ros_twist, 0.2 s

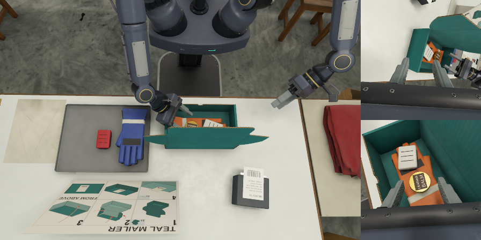R 544 -66 903, 25 67 -70, 93 -36 0, 64. L 504 262 995, 40 -62 -68, 18 -67 72, 44. Base. Camera 809 -113 1741, -31 3 -95, 0 100 3

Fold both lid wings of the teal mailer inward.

right_twist: {linear: {x: -0.007, y: -0.084, z: 0.059}, angular: {x: 0.02, y: -0.01, z: -0.07}}
right_gripper: {position: 0.064}
left_twist: {linear: {x: 0.053, y: -0.011, z: 0.019}, angular: {x: 0.14, y: -0.39, z: -0.51}}
left_gripper: {position: 0.044}
cmd_vel: {linear: {x: 0.000, y: 0.000}, angular: {z: 0.00}}
